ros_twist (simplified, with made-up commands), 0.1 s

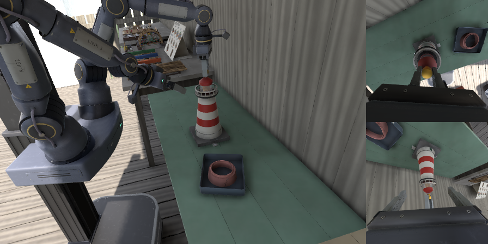R 425 6 334, 53 58 -61, -74 67 0, 110. L 565 160 325, 0 0 -100, -22 -98 0, 25. Base. Camera 504 -783 661, -5 85 -52, 99 0 -10

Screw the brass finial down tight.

right_twist: {linear: {x: 0.000, y: 0.000, z: 0.000}, angular: {x: 0.00, y: 0.00, z: 0.00}}
right_gripper: {position: 0.110}
left_twist: {linear: {x: 0.003, y: 0.001, z: 0.000}, angular: {x: 0.00, y: 0.01, z: -2.06}}
left_gripper: {position: 0.000}
cmd_vel: {linear: {x: 0.000, y: 0.000}, angular: {z: 0.00}}
